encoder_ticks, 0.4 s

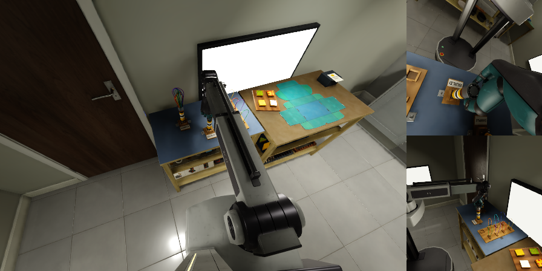R joints -7 87 186 6 -113 -166, 636 76 176, 19 -2 -98, -98 10 -19, 19, tips 15 21 122, 15 74 123, 6 36 86, -9 31 78, -18 32 70. Torso joints 705. Base. Camera 24 166 892, 55 -4 -84, -8 -100 0
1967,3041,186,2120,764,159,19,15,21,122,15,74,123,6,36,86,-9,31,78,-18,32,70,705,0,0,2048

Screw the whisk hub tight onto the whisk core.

2001,3041,177,2242,826,472,1,16,30,120,17,58,121,6,34,82,-9,30,74,-17,31,66,705,0,0,2048
